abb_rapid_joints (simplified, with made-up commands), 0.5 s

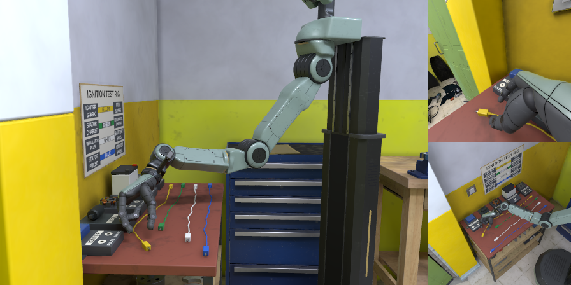R joints -4 35 64 40 -61 5, 784 229 47, -8 66 -74, 99 12 0, 22, tips 19 28 149, 20 85 150, 8 52 90, -13 48 80. Torso joints 669. Base. Camera 900 1191 413, -33 -94 -14, -94 33 0
MoveAbsJ [-4.5,34.5,64.2,39.6,-61.2,4.6], v10, fine, tool0;
g_MoveTo 21.7;
Set_thumb [19.3,27.9,149.2];
Set_index [19.7,85.1,150.3];
Set_middle [8.2,52.3,89.6];
Set_ring [-13.4,48.4,79.5];
Set_torso [669.3];
Set_base [0.0,0.0,0.0];

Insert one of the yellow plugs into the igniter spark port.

MoveAbsJ [-7.2,34.2,62.3,39.1,-58.1,5.0], v80, fine, tool0;
g_MoveTo 21.8;
Set_thumb [19.2,28.0,149.2];
Set_index [19.5,85.1,150.2];
Set_middle [8.1,52.3,89.7];
Set_ring [-13.4,48.5,78.9];
Set_base [0.1,0.0,0.0];
